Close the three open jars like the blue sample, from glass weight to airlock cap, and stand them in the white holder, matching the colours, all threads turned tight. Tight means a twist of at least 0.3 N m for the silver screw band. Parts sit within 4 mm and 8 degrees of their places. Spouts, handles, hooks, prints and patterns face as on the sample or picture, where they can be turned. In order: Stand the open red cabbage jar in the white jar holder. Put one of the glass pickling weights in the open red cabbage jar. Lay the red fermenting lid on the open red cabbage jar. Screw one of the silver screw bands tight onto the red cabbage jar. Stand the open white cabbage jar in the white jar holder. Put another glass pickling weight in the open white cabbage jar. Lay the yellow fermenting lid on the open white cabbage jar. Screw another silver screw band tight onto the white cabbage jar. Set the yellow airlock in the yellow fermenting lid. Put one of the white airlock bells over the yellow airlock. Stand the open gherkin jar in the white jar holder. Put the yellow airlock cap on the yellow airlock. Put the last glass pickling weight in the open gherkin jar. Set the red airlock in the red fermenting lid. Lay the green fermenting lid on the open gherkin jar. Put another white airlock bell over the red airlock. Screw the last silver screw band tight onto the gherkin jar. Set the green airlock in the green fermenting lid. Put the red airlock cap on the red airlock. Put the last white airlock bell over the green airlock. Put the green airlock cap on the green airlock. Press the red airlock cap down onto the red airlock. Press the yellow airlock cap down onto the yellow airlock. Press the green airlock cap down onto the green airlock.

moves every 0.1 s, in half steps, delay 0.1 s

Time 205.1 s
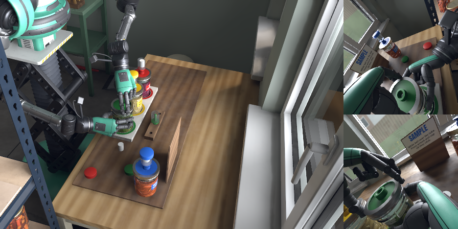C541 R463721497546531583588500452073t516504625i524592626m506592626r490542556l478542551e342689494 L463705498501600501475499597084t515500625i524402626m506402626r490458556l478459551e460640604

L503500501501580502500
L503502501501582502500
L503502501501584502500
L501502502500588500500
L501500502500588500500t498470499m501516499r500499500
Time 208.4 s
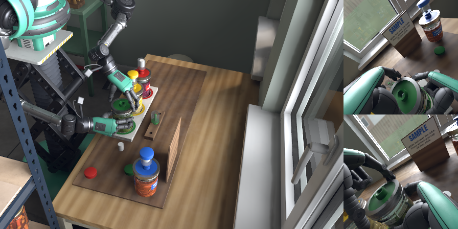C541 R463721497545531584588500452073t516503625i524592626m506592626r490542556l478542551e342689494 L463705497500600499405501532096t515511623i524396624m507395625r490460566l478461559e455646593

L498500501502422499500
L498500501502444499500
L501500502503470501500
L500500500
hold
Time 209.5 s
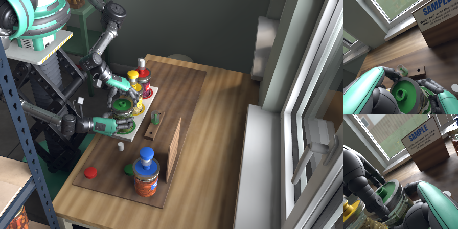C541 R463721497545531584588500452073t516503625i524592626m506592626r490542556l478542551e342689494 L463705497501600500402501481087t515503624i524402625m507402625r490460566l478461559e446650578

Lt501475501i499512501m500507500r500500497l501500497
Lt502465500i499517502m500513500
L500500500500504500500r500500497l501500497
L500500500500520500500t502466498i499519501m499516499r500500497l501499497
L501500502500542500500
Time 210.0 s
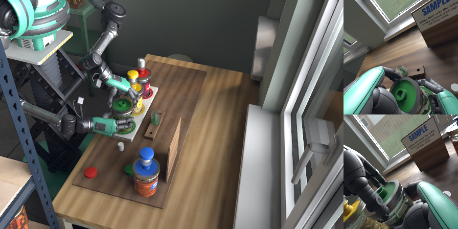C541 R463721496545531583588500452073t516504625i524592626m506592626r490542556l478542551e342689494 L463705497500600500402500482083t515501625i524403626m507403625r490460563l479461556e447650578

L501500502500566500500r500500497l500500498
L501502502500584500500r500499497l500500498e533500573
L499500503500600500500
L499500503500608500500
L499500503500612500500t500466499m501515500r500499498l500499499e532470575
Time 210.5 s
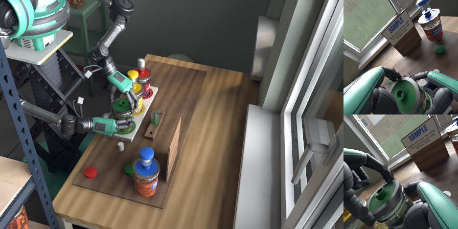C541 R463721496546531583588500452073t516503625i524592626m506592626r490542556l478542551e342688494 L463706497500600501409500541083t516501625i524404625m506403625r490459559l479460553e454649592

L499500503500612500500
L499502503498602501500
L501500502499592503500t501467498r499499499l500499499
L503500501499584503500
L503500501500582500500
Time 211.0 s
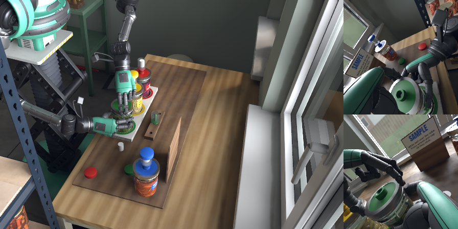C541 R462721497545531583588500452073t516503625i524592626m506592626r490542556l478542551e342688494 L463706498501600501484499599083t514501625i524403625m506403625r490458557l478459551e460642605

Rt501534495m499483498 L503500501500580500500
L503500501501584502500
L503500501501586502500
L500500500501582502500
L497500499501572502500t497468498r500499499e481492430
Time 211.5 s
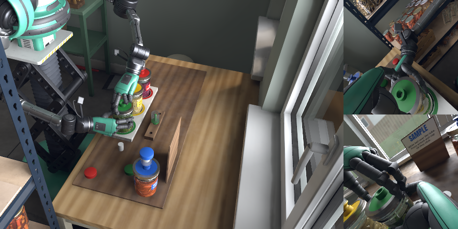C541 R463721497546531583588500452074t516503624i524592626m506591625r490542556l478542551e342688495 L464706498501600500553499585083t519500625i524403625m505403625r490458556l478458551e458644598

Rt500533497m500484499 L498500501500558500500
L498500501500544500500t493468498
Rt500531497i499483500m500486499 L498500501500530500500
Lt488468498m504515499
Rt500535496i499482500m500486499 Lt485467497
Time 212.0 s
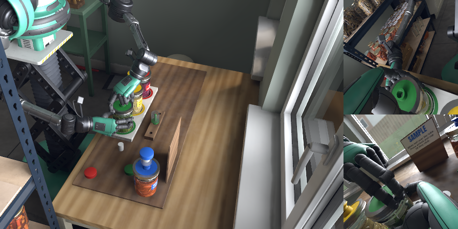C541 R463721497547531583587500451074t516502625i524591626m506591625r490542556l478542551e342689495 L464706498500600500580500561082t523500625i522403625m504404626r490457556l478458551e454642585

Lt483467497i502520501
hold
R500498500t499518500i500491501m500492500 Lt492484501i501510502m502507500
Rt499500500i500499500m500499500 Lt501500500i499500500m499500500
R499496498t500499500i500501500m500501500 Lt501501500i499499500m500499500
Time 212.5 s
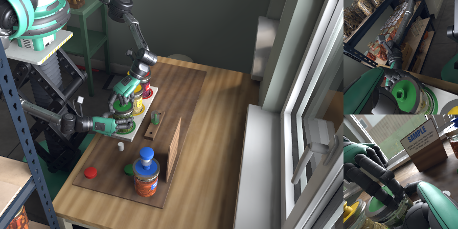C541 R463721497548531582586499450075t516502625i524592626m506591625r490542556l478542551e341689496 L464706498501600500580499560083t522501625i522403625m504403626r490457556l478458551e453642584

Rt500499500i500502500m500502500 Lt500501500i500498500m500498500
Rt500499500i500502500m500502500 Lt499501500i500498500m501498500
Rt500498500i500502500m500503500 Lt499502500i500498500m500497500
R497498499t500492500i500508500m500508500r500500503l500499501 L500498500500498500500t496508499i501494499m501493500r500501504l500501503
R494498492i500508500m500508500r500499504l501498505 L500498500500488500500t494507499m502494500
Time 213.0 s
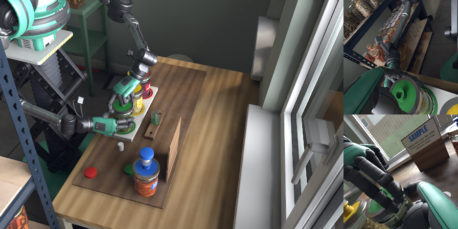C541 R463720496546531583588500452082t515498624i524596626m506595625r490542556l478542551e342688494 L463706498501600500582499558091t523505624i521399625m504400626r490457556l478458551e453642584

R486494478i500504500r501497504l500499504 L500498500500478500500t494505499i502497500r500502507l501502506
R479488461r500499505l500499503 L501500502500470500500
R473482451r500499505l500500502 L498500501500470500500t498500500r500500503l500500503e513498536
R469480448 L498500501500472500500t498500500r500500502l500500502
R473482457l501500502 L499498498500480500500r500500502
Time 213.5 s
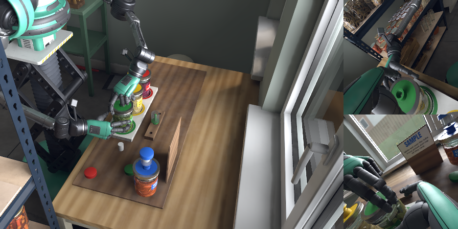C541 R459718489545531583588500452095t515491624i524601626m506602625r490540563l478540556e339687491 L463706498501600501569499572096t517512623i524394624m506395626r490459563l478461557e456643590

R482486468r500500502
R491494484l500500502 Lr500500502l501500501
R497498493
hold
Rl501499501
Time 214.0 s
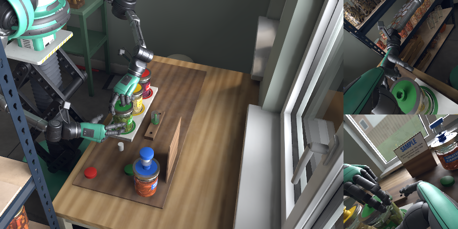C541 R455715482545531584588500452095t515491624i524601626m506602625r490540566l478540559e337686489 L463706498501600501563499578096t515511623i524395624m506395626r490459566l479461559e456642592

hold
L500496500
L500488500
L500476500
L501462502
L499460503
L498468501
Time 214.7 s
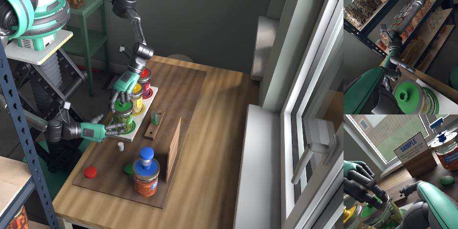C541 R455715482545531584588500452095t515491624i524601626m506602625r490540567l479539560e337686489 L464702498501600501563499578096t515511623i524395624m506395626r490459566l479461559e457641593

L499480498
hold
hold
hold
L498500501
Le489530500
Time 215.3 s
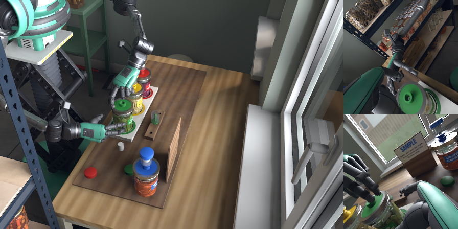C541 R455715482545531584588500452095t515491624i524601626m506602625r490540567l479539560e337686489 L464697498501600501563499578096t515511623i524395624m506395626r490459566l479461559e458639594

Le480556498
L501502502e473564494
Le472560490
Le468556485
Le463552479
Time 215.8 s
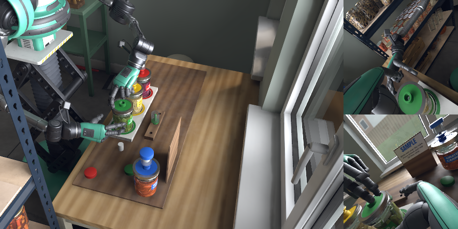C541 R455715482545531584588500452095t515491624i524601626m506602625r490540567l479539560e337686489 L463697498501600501563499578096t515511623i524395624m506395626r490459566l479461559e453650593

L500500500e459548476
Le456544473
L498502501e454540469
Le453534466
L498500501e464522472
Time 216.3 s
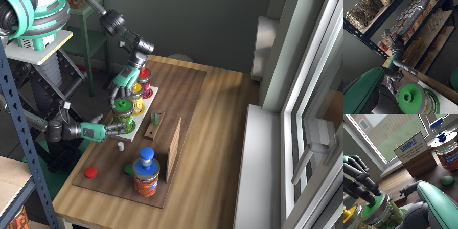C541 R455715482545531584588500452095t515491624i524601626m506602625r490540567l479539560e337686489 L464697498501600500563500578096t515511623i524395624m506395626r490459566l479461559e443662587

Le483510486
hold
hold
hold
L504490500500498500500t500498501i500505501m501502500
L512482502500492500500t500492501i500511501m501508500e513492510
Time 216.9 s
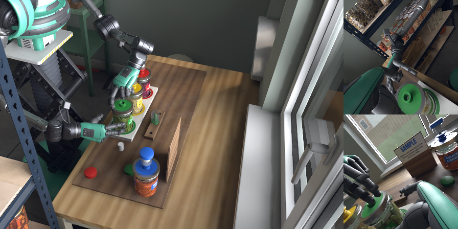C541 R455715482545531584588500452095t515491624i524601626m506602625r490540567l479539560e337686489 L463697498501600500563499578096t515511623i524395624m506395626r490459566l479461559e438665583

L531482506500474500500t500488501i500514501m500511500e524490527
L553490512500458500500t500487501i500511500m500511500e531490543
L570500516498442501500i500511500m500511500e533492551
L574512516498432501500i500510500m500512500e520502548
L576522515498426501500t500498498i500511500m500512500
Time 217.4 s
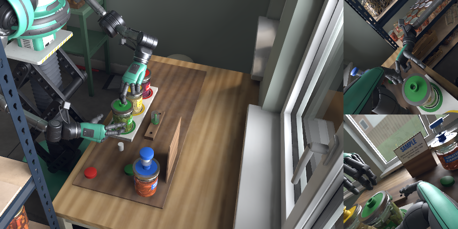C541 R455715482545531584588500452095t515491624i524601626m506602625r490540567l479539560e337686489 L473695500501600501540499592071t515496626i523412626m506409626r490459566l479461559e444663590

L573530514500426500500t500493499i500504500m500511500
L571538513500426500500t500491500i500505500m500505500
L564546512499428498500t500489500m500504500
L552554510499434498500t500494500i500506499m500504499r500500499
L536556509499444498500t500501500i500501500m500502500r500501500
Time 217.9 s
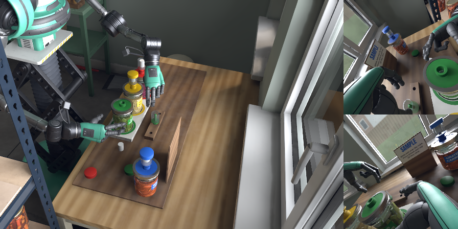C541 R455715482545531584588500452095t515491624i524601626m506602625r490540567l479539560e337686489 L491703503500600500477500597049t515487625i523423626m506423626r490459566l479461559e443667596

L521548504499464498500t500498500
L507534501501482497500t500489498i500504499m500504499r500500499l500500499
L502518499502494499500t500498500i500499500m500499500r500499500l500501500
Lt500501500
L500500500500500500500t500504501r500500501l500500501
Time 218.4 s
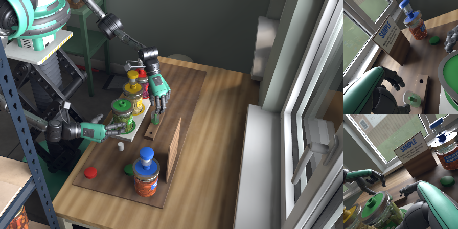C541 R455715482545531584588500452095t515491624i524601626m506602625r490540567l479539560e337686489 L497713504500600500450500587037t515479624i523427625m506427625r490460566l479461559e440670596

Lt500501500i500499500
hold
L500506500
L500514500
L500526500
L500534500
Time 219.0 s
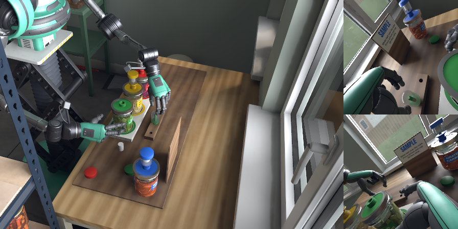C541 R455715482545531584588500452095t515491624i524601626m506602625r490540567l479539560e337686489 L497714504500600500450500587043t515482624i524424625m506424625r490460567l478461560e440670596

L500538500
L500536500
L500528500
L501520502
hold
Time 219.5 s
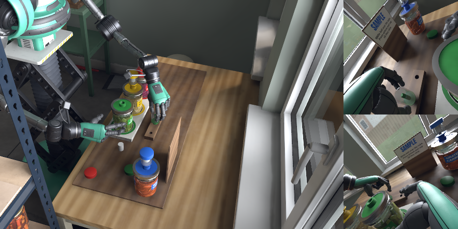C541 R455715482545531584588500452095t515491624i524601626m506602625r490540567l479539560e337686489 L497723504500600500450500587044t515482624i524424625m506424625r490460567l478461560e438671595

hold
hold
hold
R498490494496500502500t500504501m501497500 Lt500497500i500503500m500503500
R496480484493500503500t500509500i500495499m501492500 Lt500492500i500509500m500509500
R487480460477500512500t500512500i500491499m500488500 Lt500488500i500512500m500512500
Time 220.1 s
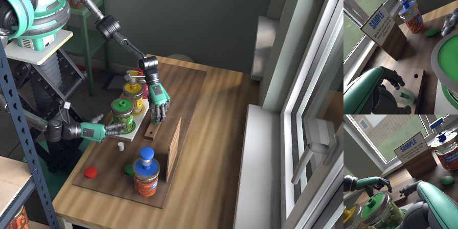C541 R455715482545532583588500452094t515492624i524601626m506601625r490540567l479539560e337685488 L497724504500600500450500587042t515482624i524425625m506424625r490460567l478461560e438672595

R481486434461500521500t499510499i500491499m500488500 Lt500498500i500503500m500502500
R476496417445500530500t499510500i500490500m500488500 Lt501491498i499503499m500502498r500500498l500500499
R476506412436502534500t500506500i500489500m500495500 Lt502479494i499508497m500507496r500500497l501500497
R475512411432502535500t500506500i500495500m500495500 Lt503469489i498514495m499513494r500500497
R476518412431502536500t500504500i500496500m500497500 L500498500t503471490i498515495m499513495r500500497l501499497
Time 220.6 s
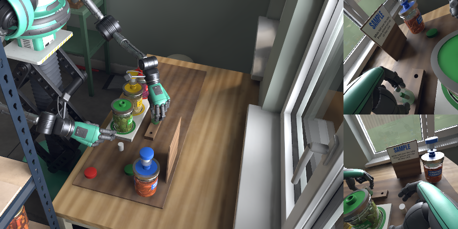C541 R450714468537562569588500452064t515507624i523587626m506585625r490540567l479539560e331676472 L497724504500600500450500587031t515476624i524430626m506430625r490460565l478461559e438672595

R477524414431500536500t500502500m500498500r500500499 L500488500t503471490i498517495m499515495r500500497
R477530416431502536500t501512499i500492500m500494499r500501498l500501498 L500474500r500500497l500500498
R479538426438502533500t500503500i500499500m500498500r500500499l500501500 L500450500t502478493i499513497m500510497r500500497l500500498
R482542438449502528500t500499500m500501500 L497428499t502479494i498512497m501509497l500500498
R487540460467502519500r500500501l500500501 L493406499r500499497l500499498
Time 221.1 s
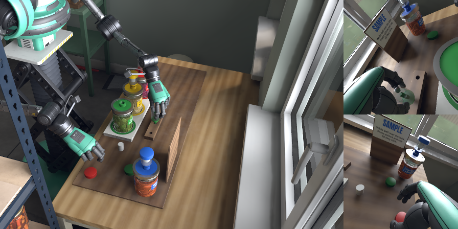C541 R443722441510599514587498452045t516518624i523578625m506578625r490540565l479540559e333669462 L497719504500600500450500587028t515475624i524431625m505432625r490460560l479460555e439671595

R493530479482500510500 L484398498t502478493m500510497l500499498
R498518494 L472396495t502474491i498514496m499511496r500499498l500499498
L460400493t503472490i498516496m499513495r500499498e522480506
L443412487t503471490m500514495l500499499e524480510
L425430486i498517495r499499499e510490504
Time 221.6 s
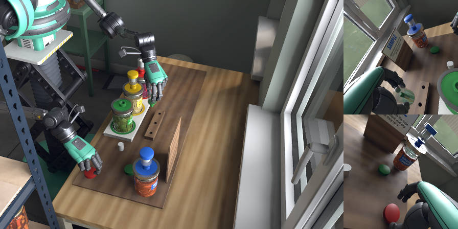C541 R441729435501600498588498452053t515513624i523581625m506581625r490540566l479540560e335671462 L492694503501600500450501586028t515474624i524431625m505432625r490459557l478459552e442668597

L408452483r499499499e493504494
L403470481
L407490481
L421504483
L450516489
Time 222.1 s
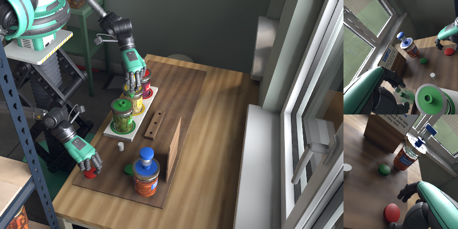C541 R440729435501600498588498452053t515513624i523581625m506581625r490540566l479540560e335671462 L470683499501600500450501586028t515474624i524431625m506432625r490458556l478458551e441669596

L476520495
L493516499t503478493i498513497m500510497r500499500
L498506501t502479494i498512497m500509497
hold
hold
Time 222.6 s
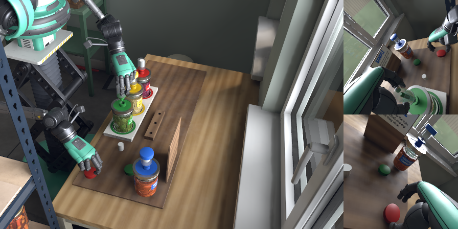C541 R441729435501600498588498452053t515513624i523581625m506581625r490540566l479540560e335671462 L463686498500600500450500587029t515475624i523431625m506432625r490457556l478458551e438671596

R500506500 L502506499
R502514499 L506514498
R502524499 L504522498
R502530499 L502524499
R500528500 L500524500
R500520500 L501520502
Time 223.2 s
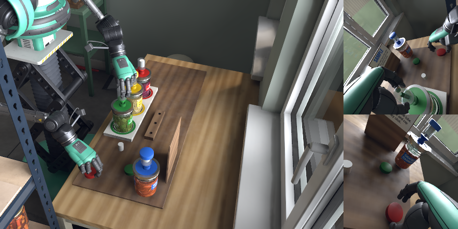C541 R441733435501600498588498452053t515513624i523581625m506581625r490540566l479540560e336672463 L463690497500600500450500587029t515475624i523431625m506432625r490457556l478458551e438672596

hold
L498504501
R500500500 Lt503476492i499514496m500511496
Lt503473491i498515496m499512496
Rt500504500i500497500m500497500 Lt502478494i499512497m500510497
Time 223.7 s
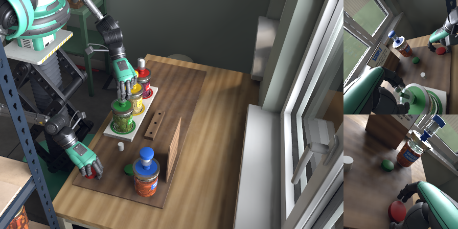C541 R441736435501600498588498452053t515513624i523581625m506581625r490540566l479540560e337673464 L463692497501600500450501587029t515475624i523431625m506432625r490457556l478458551e437673597

Rt500509500i500492500m500492500 Lt501493498i499504499m500503499
Rt500512500i500488500m500488500 L500502500t500501500i500499500m500499500
Rt500501500i500499500m500498500 Lt500501500i499498500m500499500
Rt500506499i500499499m500499499r500500499l500500499 L500500500t500502500i500498500m500498500
Rt501514497i499496499m500496498r500500497l500500497 L500490500t500502500i500498500m500498500
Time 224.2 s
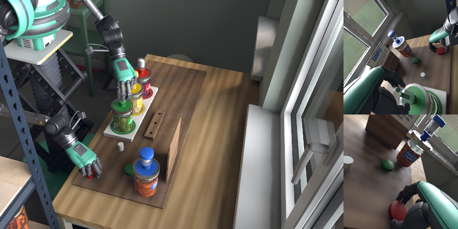C541 R441736435501600498588498452040t515518625i524574626m506574626r490540566l479540560e337673464 L463692497500600500450500587032t515477624i524429625m506430625r490457556l478458551e437673597

Rt502520495i499491498m500492497l501500497 L500476500t500503500i500497500m500497500
Rr500500497 L502452504i500499500r500501501l500501501
R500498500t501518496i499488498m500490497r500500497l501501498 L506438508r500500503l500500503
R500490500l500500498 L523436527r500502506l500501504e529476512
R500480500i499489498r500500497l500500498 L543448549r500501503l501503504e542468538
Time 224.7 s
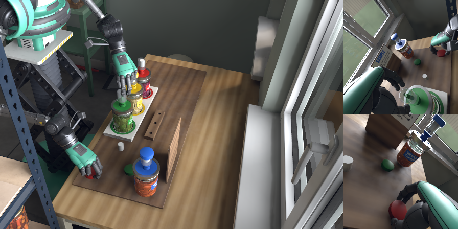C541 R441736435501600498588498452038t516522624i524574625m506574625r490540562l479540556e337673464 L464684498500600500450500586038t515480624i524427625m506427625r490458557l478459552e439671596

R500474500t501519496r500500497l500500498 L560462570r500503504l501502505e550462568
R501476502 L569472580r500502504e541466576
R501484502m499491498r500501498l500501498 L573480584e520484568
L575484585l501500502
L573488584r500499501
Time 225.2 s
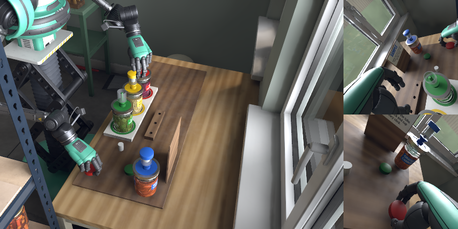C541 R441731435501600498588498452037t515521624i524574625m506574625r490540558l479540553e336671463 L479675515500600500450500586038t515480624i524427625m506427625r490461564l478461559e448663610

Rm500491498r500501498l500501498 L573486584r500499501
L574488586
L575488585
Rr499502499 L574488586
L573488584
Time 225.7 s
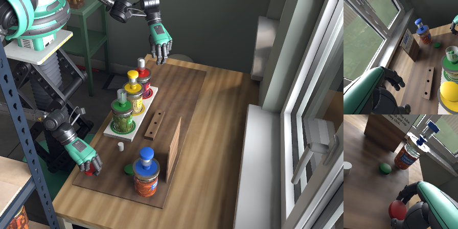C541 R441731435501600498588498452037t515521624i524574625m506574625r490542556l478542551e336671463 L495673534500600500450500587038t515480624i524427625m506427625r490460566l479461560e450661624

L574490586
L573494584
L568504578
L559514566
L538520544
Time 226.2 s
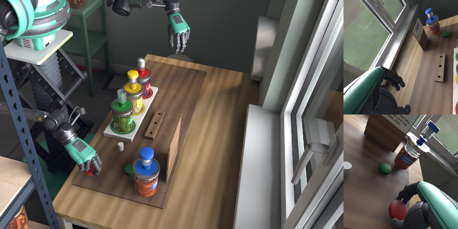C541 R441731435501600498588498452037t515521624i524574625m506574625r490543555l478542550e336671463 L516671557500600500450500587038t515480624i524427625m506427625r490460566l479461560e451656632

L518522523
L506516508
hold
hold
hold
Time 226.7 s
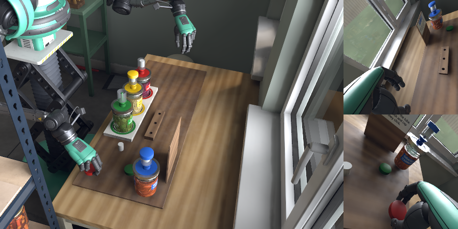C541 R441731435501600498588498452037t515521624i524574625m506574625r490543555l478542550e336671463 L521675564500600500450500587038t515480624i524427625m506427625r490460566l479461560e450656634

R500486500
R501470502
R502440506
R503416512500498500500
R505398522500496500500
R510392535500496500500
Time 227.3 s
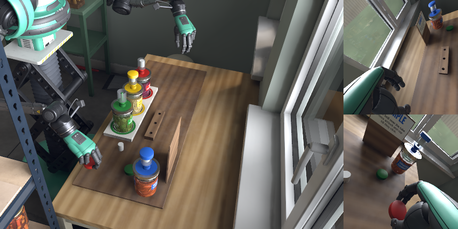C541 R441720436502600498588498452037t515521624i524574625m506574625r490543555l478542550e335669461 L521675564500600500450500586038t515480624i524427625m506427625r490460566l479461560e450656634

R515394550500494500500
R520402561500494500500
R523416575501494502500
R526424587501494502500e549490468
R529436594500492500500
